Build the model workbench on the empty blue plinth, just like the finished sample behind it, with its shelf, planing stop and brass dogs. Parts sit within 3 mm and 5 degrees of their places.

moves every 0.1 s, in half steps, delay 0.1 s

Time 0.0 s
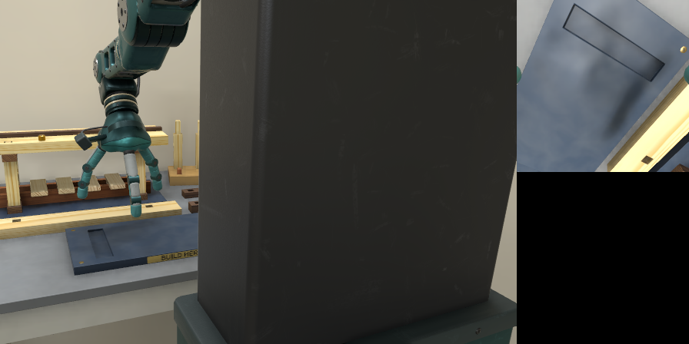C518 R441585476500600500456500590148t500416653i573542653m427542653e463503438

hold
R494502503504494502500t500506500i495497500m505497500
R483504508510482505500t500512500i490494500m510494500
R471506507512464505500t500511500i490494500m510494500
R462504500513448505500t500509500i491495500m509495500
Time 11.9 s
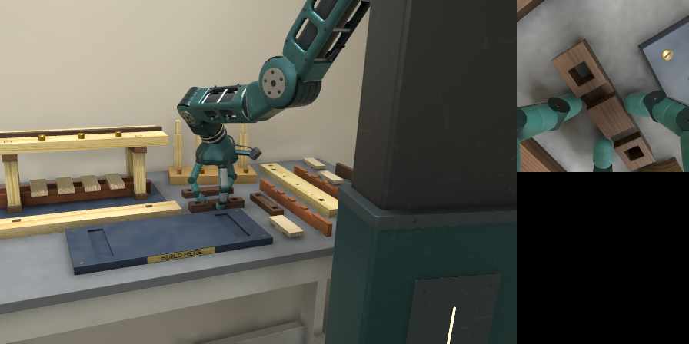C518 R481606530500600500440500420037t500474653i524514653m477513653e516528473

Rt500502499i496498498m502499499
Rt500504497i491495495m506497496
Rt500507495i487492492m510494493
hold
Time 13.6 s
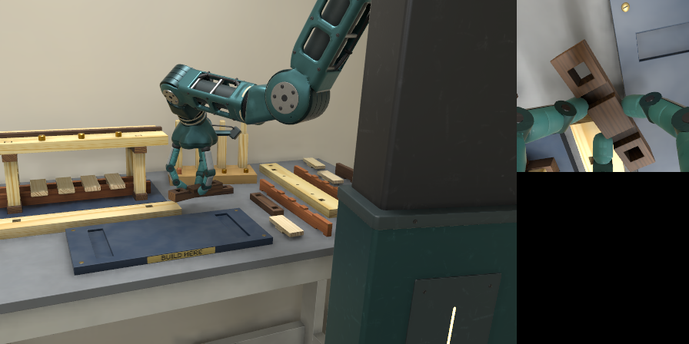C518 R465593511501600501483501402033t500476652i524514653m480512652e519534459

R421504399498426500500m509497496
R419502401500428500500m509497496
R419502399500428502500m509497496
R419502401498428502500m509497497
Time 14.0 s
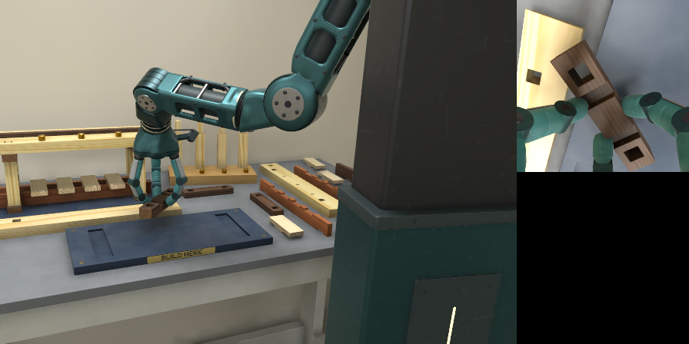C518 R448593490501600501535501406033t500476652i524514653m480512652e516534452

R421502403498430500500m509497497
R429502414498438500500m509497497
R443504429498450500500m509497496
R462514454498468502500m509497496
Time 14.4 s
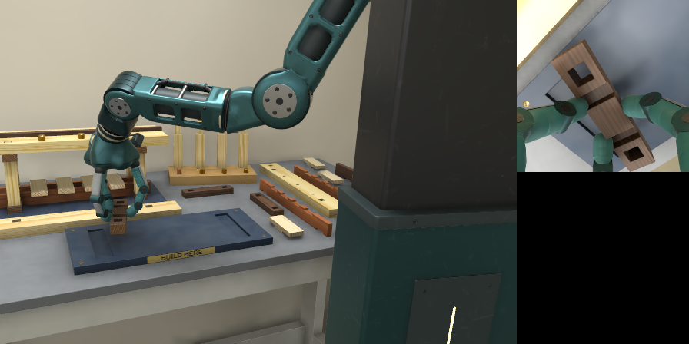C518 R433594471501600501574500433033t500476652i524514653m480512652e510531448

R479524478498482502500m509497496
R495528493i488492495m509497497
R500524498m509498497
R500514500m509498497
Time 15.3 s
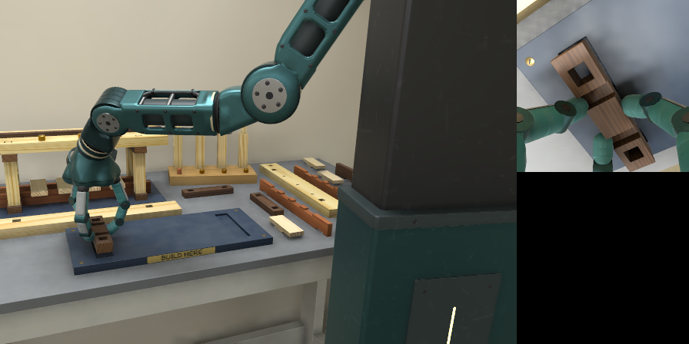C518 R429600466500600501581500442033t500476652i524514653m479512652e508530448

R500508502m509498497
R500510500m509498497
R498506500m509498497
R500506500i488492494m509498497
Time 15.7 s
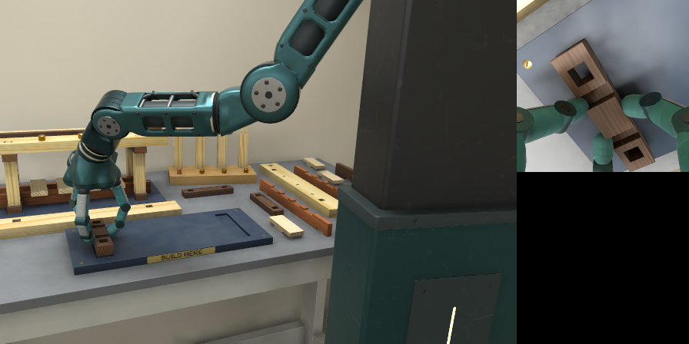C518 R429601467500600501581500442033t500476652i524514653m479512652e507530448

R500504500i488492494m509498497
R502504500i488492494m509498497
R502504500i488492495m509498497
R502506500i488492495m509498497
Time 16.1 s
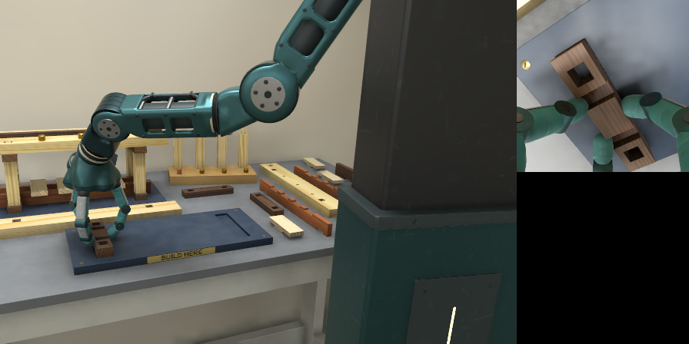C518 R429602467500600501581500442033t500476652i523514652m479512652e507530448

R500508500i488492495m509498497
Ri488492495m509499497
Ri488492495m509499497
Ri488492495m509499497
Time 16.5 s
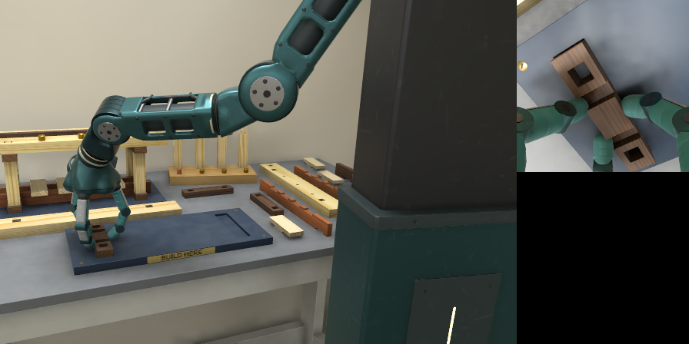C518 R429603467500600501581500442035t500475652i525514653m478512652e507529448

Rt501506498i488492495m509499497
Rt500504498i491494496m507499498
Rt500502499i497498499m502500499
Rt500499500i501500500m499500500
Rt500499500i501501500m499501500
Rt500498500i501501500m498501500
Rt500498500i502501500m498501500
Rt500494500i504503500m495503500
Rt500493500i505503500m495503500
Ri505503500
Ri504502500
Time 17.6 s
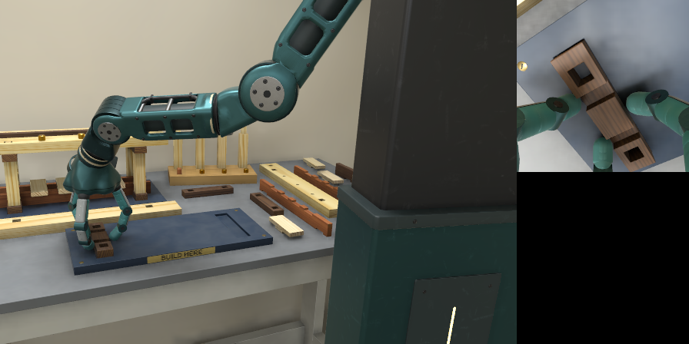C518 R429603467500600501581500442049t500467652i530517652m473516652e507529448

Rm499501501
hold
hold
R502482500i498499500
R504464501500502500500t500497500i499500500m496502500
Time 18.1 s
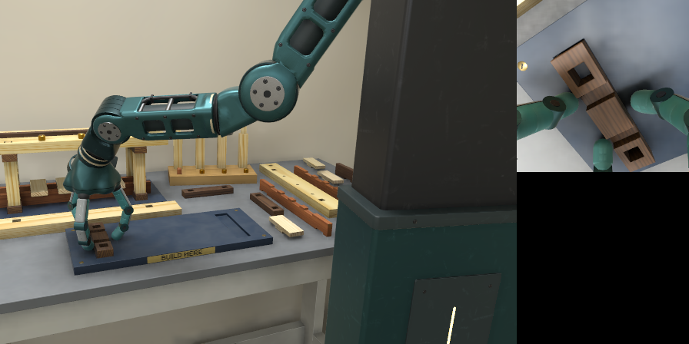C518 R429602467500600501581500442051t500467652i531518652m472516653e507530448

R521458505500510500500t500497501
R546466512500524500500
R581480522500542500500
R608492529500554500500
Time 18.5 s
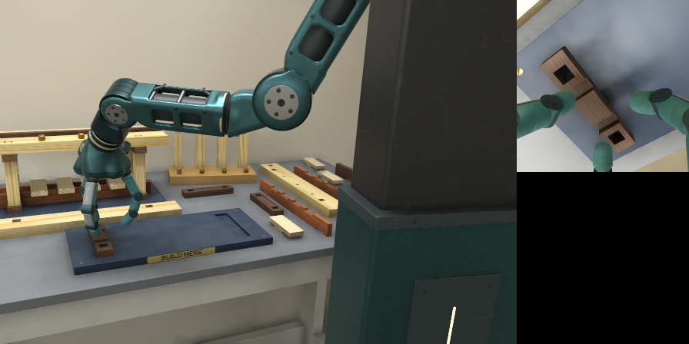C518 R438595469500600501571501429055t500464653i531518652m469518653e516534447

R625500533500564500500
R631502536500568498500
R631502536500568498500
R631500536500568498500
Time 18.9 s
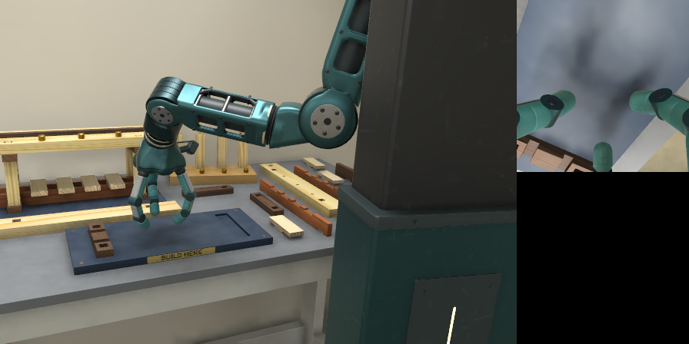C518 R465595476499600500531500405055t500464653i531518652m469518652e535539446

R629500534500568498500
R631502534500568498500
R631502536500568498500
R633500536500570498500
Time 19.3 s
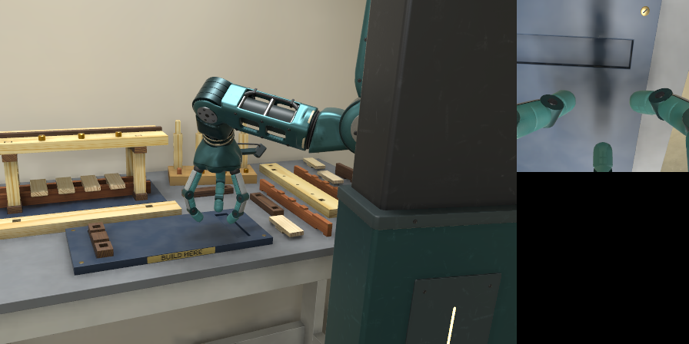C518 R492595483499600500483499401055t500464653i531518652m469518652e551540442

R631500536502570498500
R631502534502568498500
R631502534500568498500
R631500536500568498500
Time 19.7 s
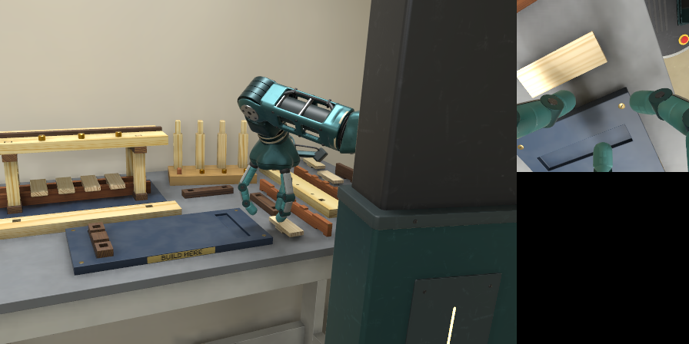C518 R519595490499600500438499421055t500464653i531518652m469518652e560539434

R631500536500568496500
R631500534500568496500
R631502534500568498500
R629502536502568498500
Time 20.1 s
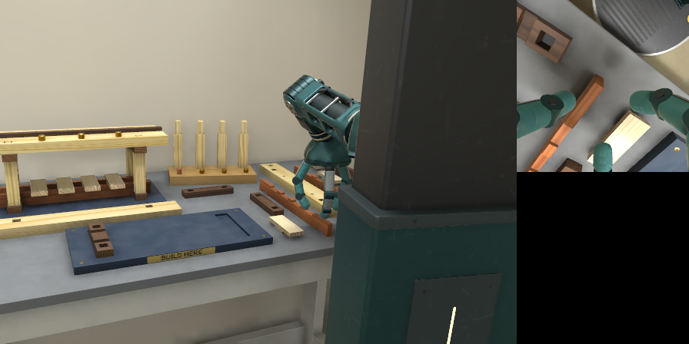C518 R549594498498600500406498465055t500464653i531518652m469518652e554539429

R621500535501564496500
R609500531500556496500
R581500522500540496500
R554500515500526496500
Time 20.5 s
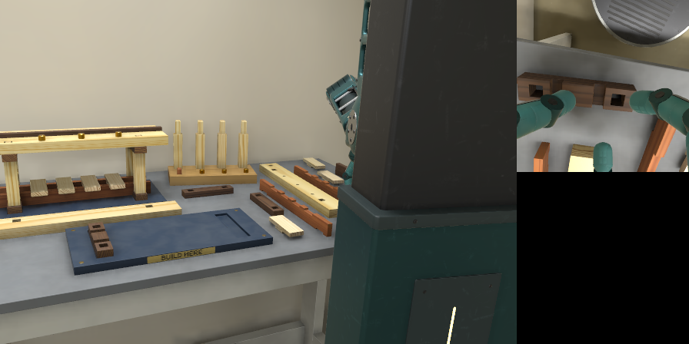C518 R568594503499600500400499497055t500464653i531518652m469518653e548540436

R527500509500514498500
R510500503
hold
hold
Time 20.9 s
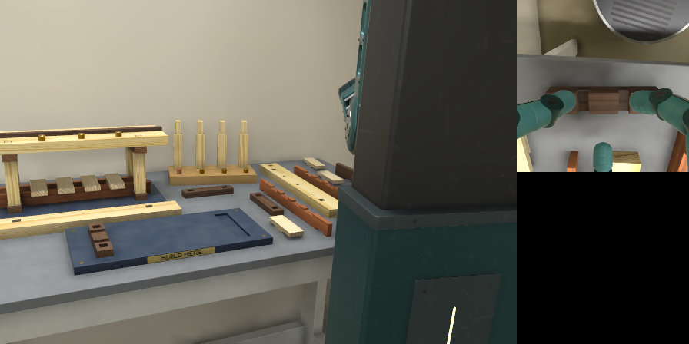C518 R571594504499600500400499504055t500464653i531518652m469518653e548540439

R500514500
R500530500
R500540498
R498542500
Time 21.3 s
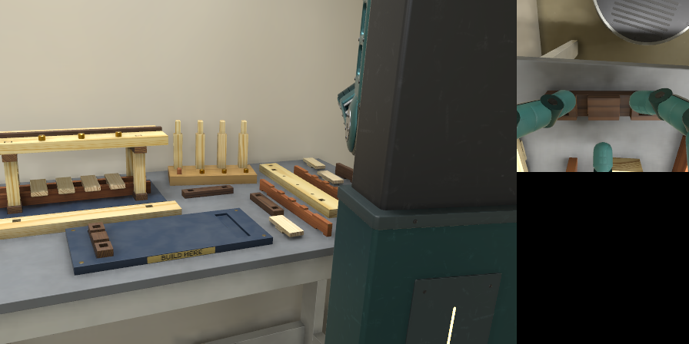C518 R571599504500600500400500504055t500464653i531518652m469518653e548540439

R498538500
R500530500t500504500i498499500m502499500
Rt500509500i493496500m507496500
R500504500t500513500i490494500m510494500
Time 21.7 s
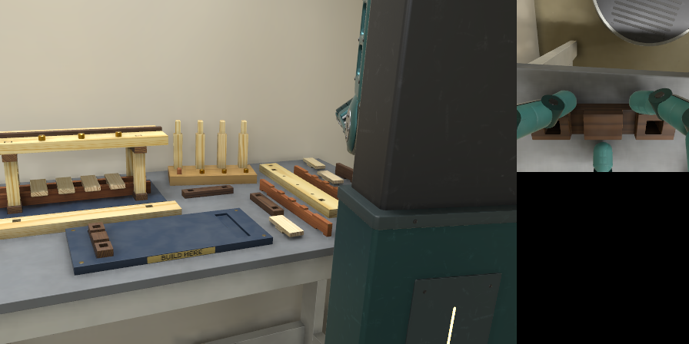C518 R571606504500600500400500504050t500468653i529517652m470517653e548540439

R500500500t500513500i490494500m511494500
Rt500512500i490494500m511494500
Rt500502499m502499499
Rt500504497i496498497m507496496
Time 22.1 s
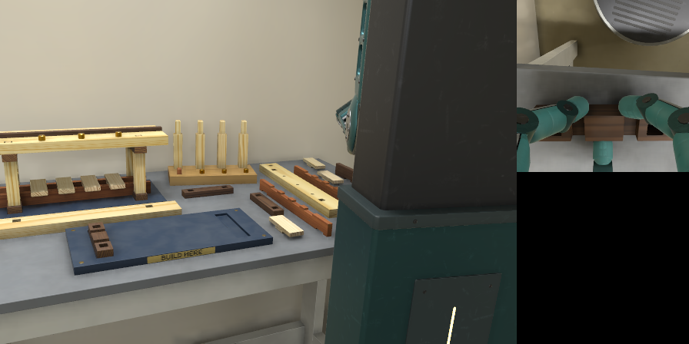C518 R571605504500600500400500504034t500477654i521512654m476514654e548540439

Rt500508495i492496495m512493494
Rt500510495i490495494m515491493
hold
Rt500508497i491495496m513492494
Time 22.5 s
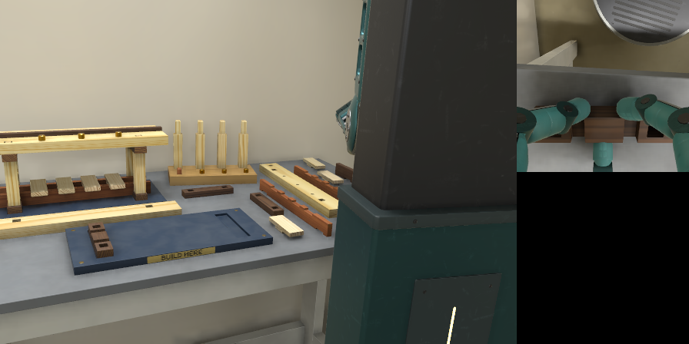C518 R571606504500600500400500504031t500479652i518511651m475514653e548540439

Rt500506498i495498498m512493495
Rt500504499i498500499m511493496
R500498500i498500500m511493496
R500484500i498500500m511493496
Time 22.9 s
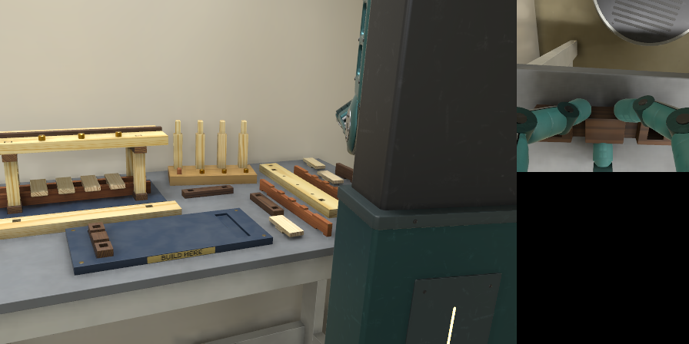C518 R571605504500600500400500504031t500479652i518510651m475515653e548540439

R496466499500498500500i497500499m512493495
R482448498500488500500i497501499
R463442497500478500500i496501499
R431456495500460500500i496501499m512492495
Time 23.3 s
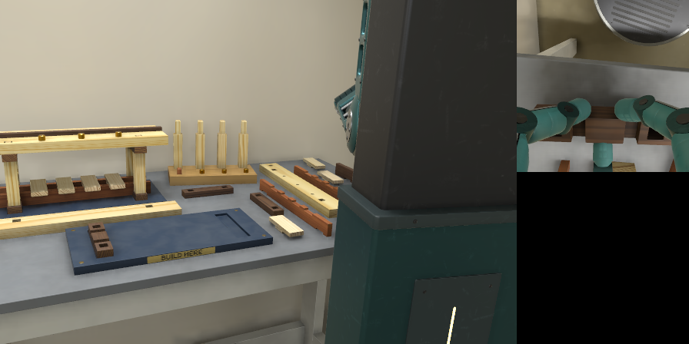C518 R567596503500600500400500496031t500479652i518511651m475515653e549540436

R402474492498444502500t499506498i495500498m513491495
R386490490498434502500i494500498m514491494
R378500491499430504500t499507498i493500498m514490494
R376504489499426504500t499507497i494500498m514490494
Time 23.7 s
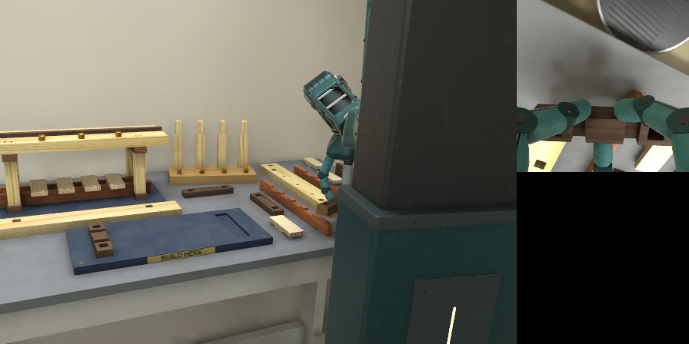C518 R545593501500600499412499453030t500479652i518510651m475515653e553540432

R376504489499426506500t499506497i494501498m514490493
R374504490501428506500t499506497i494501498m514490493
R374504490501428506500t499506498i494501499m514490494
R376504489499428506500t499506498i494502499m514490494
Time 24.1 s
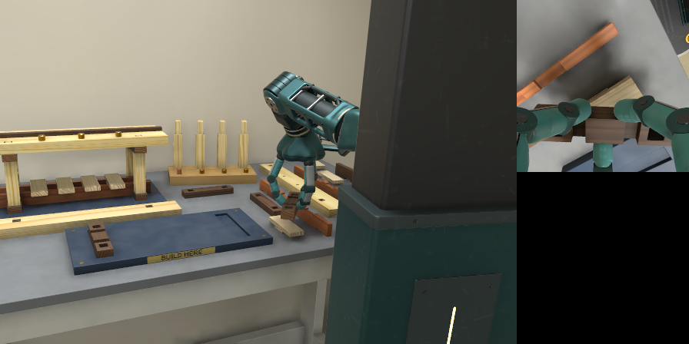C518 R519593499499600498447498415030t500479652i518510651m475514653e555540436

R380504491499430506500t499506498i494502499m514490494
R394502493501440506500t499506497i494502498m514490494
R415504495500452504500t499506497i494502498m514490494
R445516497500468504500t499506497i494502498m514490493
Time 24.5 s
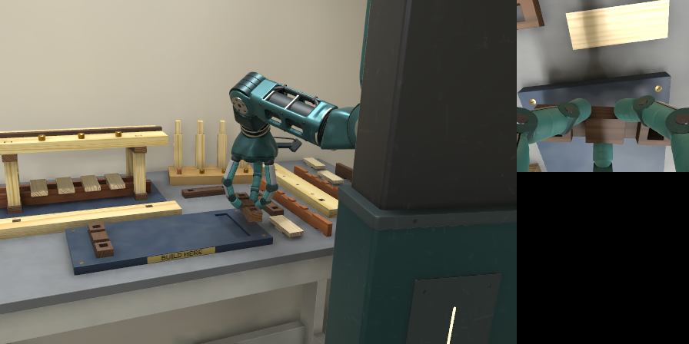C518 R498594497498600497487497401030t500479652i518510651m475514653e550540442

R471526498500482504500t499506498i494503499m514489494
R490528499t499506498i494503499m514489494
R496524500t499504499i497503500m511492496
R500514500i497503500m511492496
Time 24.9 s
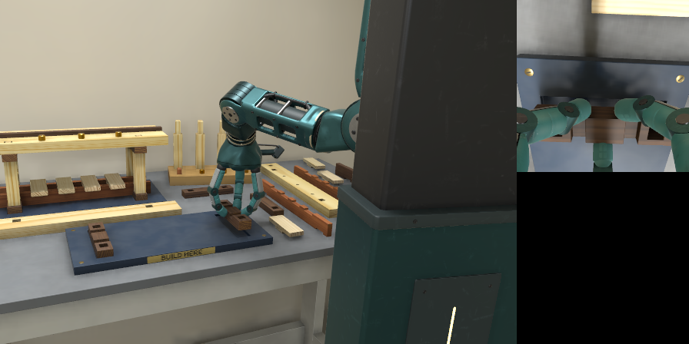C518 R494600497497600497495497400031t500479652i518511651m475515653e549540443

R500506500i497503499m511492495
Ri497503499m512491495
Ri497503499m512491495
Ri497503499m511491495
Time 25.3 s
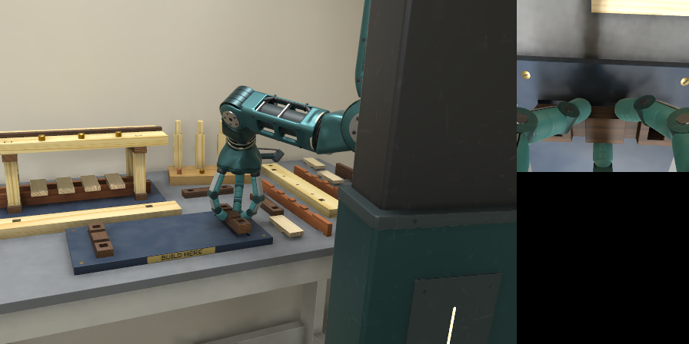C518 R494600497496600497495497400031t500479652i519511651m475514653e549540443

R500502500500500498500i497503499m511491495
R498506502501500496500i497503499m511491495
R498508502501500496500i497503500m511491495
R500508500i497502500m511491495
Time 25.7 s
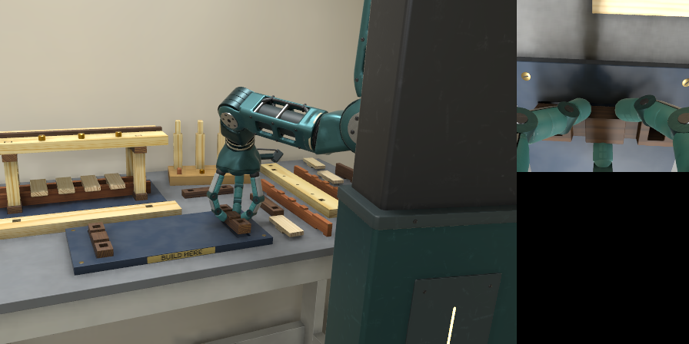C518 R494601497498600498495498400031t500479652i519511651m475514653e548540443

Ri497502500m511491495
R500504500i496502499m511491495
R500506500i497502499m511491495
R500508500i497502499m511492495
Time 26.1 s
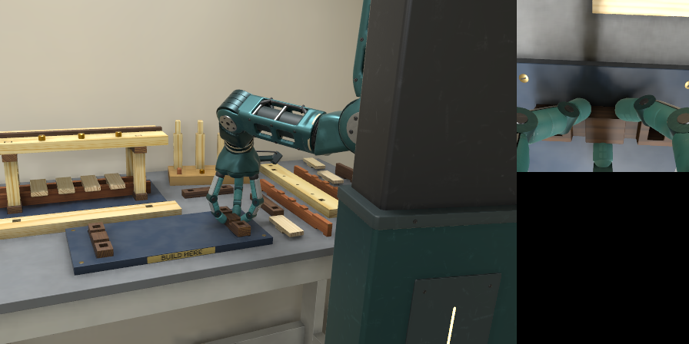C518 R494602497499600498495498400031t500479652i518511651m475514653e548540444

Ri497503500m511492496
Ri497502500m511492496
Ri497502500m511492496
Ri496502499m512491495
Rt500503499i497502500m509493497
Rt500501500i499501500m503498499
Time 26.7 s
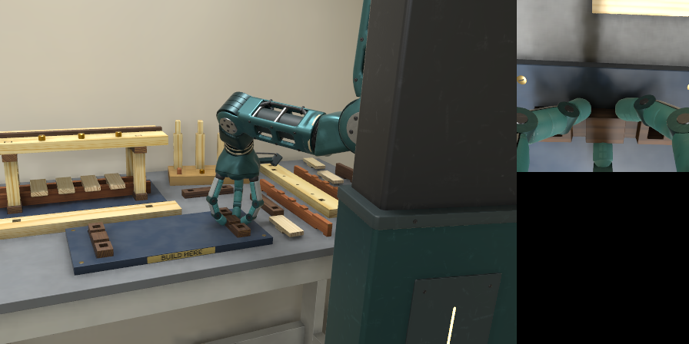C518 R494603497499600498495498400031t500479652i519511651m475515653e548540444

Rt500499500i501500500m499500500
Ri501501500m499501500
Rt500498500i502501500m499501500
Rt500497500i503502500m499501500
Rt500492500i506503500m496502499
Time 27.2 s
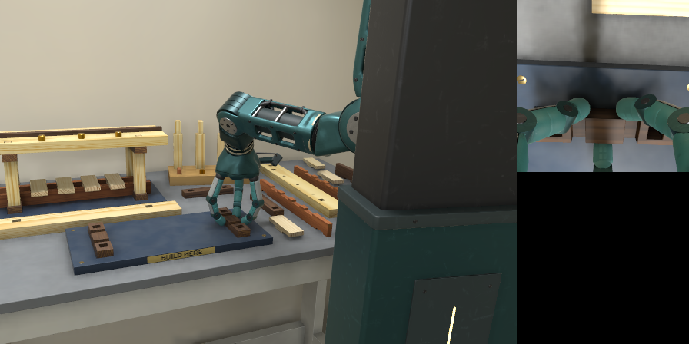C518 R494603497499600498495498400035t500477652i520512652m472516653e548540444

Rt500489500i507504501m495503499
Rt500492500m497502499
Rt500497500i504502501m501500500
Rm503498500
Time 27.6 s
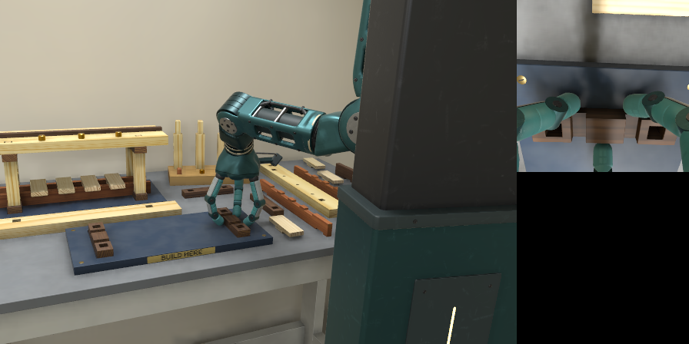C518 R494603497499600498495498400050t500467652i527515652m469518652e548540444

hold
hold
hold
R500484500
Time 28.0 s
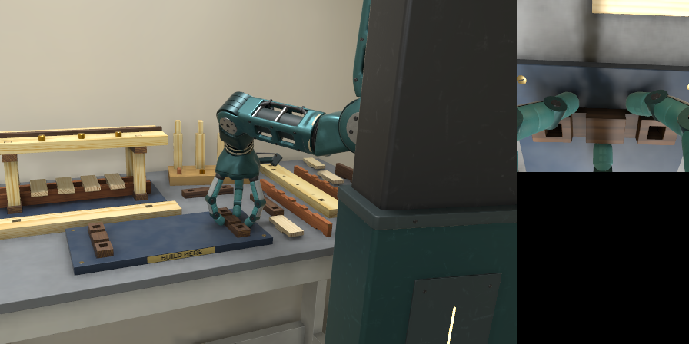C518 R494603497499600498495498400048t500467652i528516653m472516652e548540444

R502466502t500503500i497498500m502499500
R509460509500508500500t500505500i495497500m504498500
R521464522500520498500t500505500m504498500
R537474542500538498500t500505500i496498500m504498500
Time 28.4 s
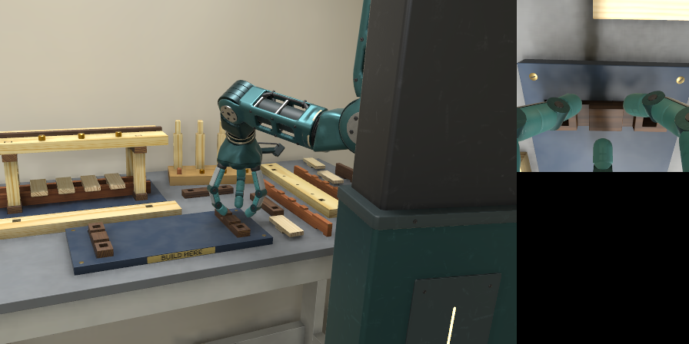C518 R496596499499600498489498401040t500472652i524514653m474515652e548540444

R552486558500552498500t500501500m501499500
R563494569500564498500t500504499i494497498m506497498
R568496574502568498500t500501500i499500500m502499500
R570496576501570496500t500502499i497498499m503498499
